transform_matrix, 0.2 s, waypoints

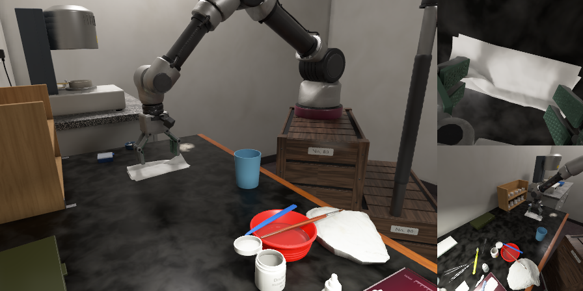R 747 340 43, -1 -2 -100, 63 77 -2, 106. Camera 286 1145 376, 29 -90 -31, -96 -30 -3
matrix: -0.773 0.635 -0.007 0.747 0.635 0.773 -0.016 0.340 -0.005 -0.017 -1.000 0.043; gripper: 0.106

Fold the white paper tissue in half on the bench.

matrix: -0.774 0.633 -0.005 0.754 0.633 0.774 -0.014 0.332 -0.005 -0.014 -1.000 0.027
